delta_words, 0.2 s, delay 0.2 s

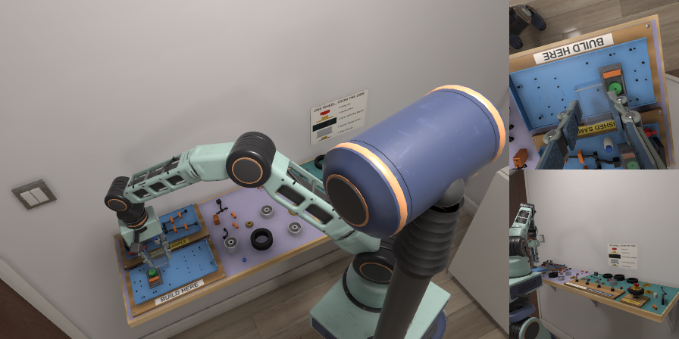R -388 903 591, 2 100 1, -91 2 -40, 41. Base. Camera 1005, -8 70 71, 99 11 0

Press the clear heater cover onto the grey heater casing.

R left 31 down 20 near 24 cw 1 close 11
